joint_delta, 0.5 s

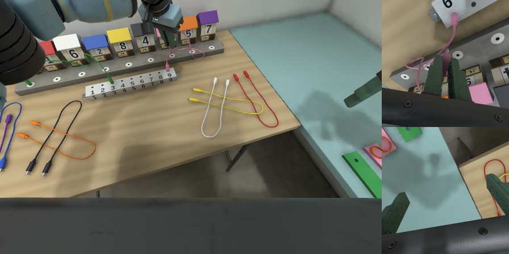R joints 114 78 -61 120 96 -104 38, 428 -391 185, 8 1 -100, -7 100 1, 110. L joints 130 7 -100 47 98 -72 12, 723 70 118, 24 -13 -96, 45 89 -1, 10. Torso joints 301. Base. Head 0 60. Camera 213 0 444, 50 0 -87, 0 -100 0

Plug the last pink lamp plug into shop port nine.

R499500499500499501500500 L525522436588410619775490 B500500500 E499500
